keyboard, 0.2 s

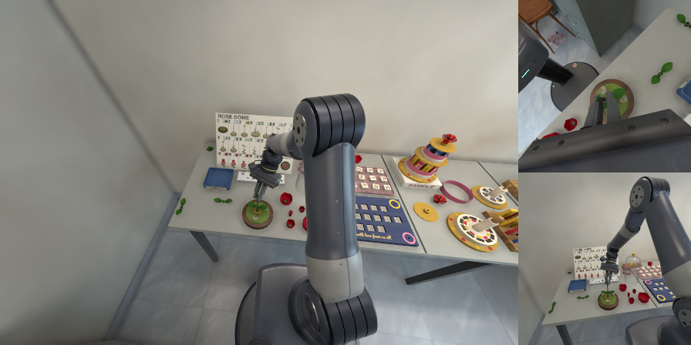R -5 620 388, -31 85 -43, -81 1 59, 10. Base. Head 6 50. Camera 779, 0 77 64, 100 0 0

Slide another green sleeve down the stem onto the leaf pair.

> f14 k1 j1 x1
